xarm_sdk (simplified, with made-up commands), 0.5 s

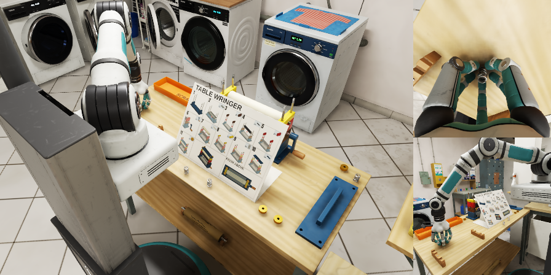R 462 498 20, 0 0 -100, -6 -100 0, 29, tips 0 -22 147, 21 -7 147, 13 19 147, -13 19 147, -21 -7 147. Base. Camera -219 -546 879, 56 50 -67, 66 -75 -1
arm.set_servo_cartesian([462.2, 497.9, 19.7, 179.9, 0.0, -3.6])
arm.set_gripper_position(157)
arm.move_thumb(0.0, -22.3, 146.6)
arm.move_index(21.2, -6.9, 147.0)
arm.move_middle(13.4, 18.5, 146.8)
arm.move_ring(-13.3, 18.5, 146.7)
arm.move_little(-21.3, -7.0, 147.0)
base.move(0.0, 0.0, 0.0)

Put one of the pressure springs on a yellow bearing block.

arm.set_servo_cartesian([462.1, 497.8, 19.7, 179.9, 0.0, -3.6])
arm.set_gripper_position(7)
arm.move_thumb(0.0, -12.8, 146.7)
arm.move_index(10.6, -3.3, 147.2)
arm.move_middle(7.0, 9.7, 147.1)
arm.move_ring(-8.0, 10.8, 146.9)
arm.move_little(-10.7, -3.3, 147.3)
base.move(0.0, -0.1, 0.0)
